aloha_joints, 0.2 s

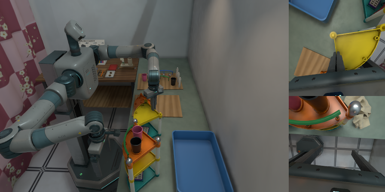R joints 83 96 -72 117 96 -100 22, 384 -580 256, 0 0 -100, 0 -100 0, 128. L joints 95 5 -95 89 95 -86 33, 573 -88 197, 0 0 -100, -76 -64 0, 2. Torso joints 751. Base. Camera 668 -1091 1031, -12 80 -59, 99 14 -2
[1.654, 0.090, -1.653, 1.551, 1.654, -1.493, 0.584, 0.02, 1.444, 1.670, -1.252, 2.037, 1.667, -1.737, 0.379, 1.00, 0.751, 0.000, 0.000, 0.000]

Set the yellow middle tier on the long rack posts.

[1.632, 0.091, -1.663, 1.558, 1.634, -1.478, 0.590, 0.00, 1.444, 1.670, -1.252, 2.038, 1.667, -1.737, 0.379, 1.00, 0.751, 0.000, 0.000, 0.000]
